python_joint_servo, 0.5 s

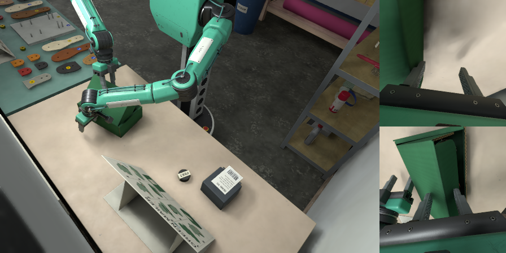R joints 107 15 -120 101 95 -51 -20, 565 22 167, 14 19 -97, -96 -19 -18, 45. L joints 75 20 -92 64 93 -62 -37, 725 58 51, 6 -33 -94, 98 21 -1, 70. Torso joints 668. Base. Camera 1036 839 987, -53 -37 -76, -67 74 11
right.servo_j([1.874, 0.268, -2.090, 1.768, 1.666, -0.883, -0.342])
right.gripper.move(0.045)
left.servo_j([1.313, 0.350, -1.601, 1.114, 1.622, -1.081, -0.650])
left.gripper.move(0.070)
torso.move(0.668)
base.move(0.000, 0.000, 0.000)

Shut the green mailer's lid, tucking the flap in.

right.servo_j([1.851, 0.270, -2.196, 1.992, 0.947, -0.826, 0.231])
right.gripper.move(0.042)
left.servo_j([1.314, 0.349, -1.601, 1.115, 1.622, -1.082, -0.649])
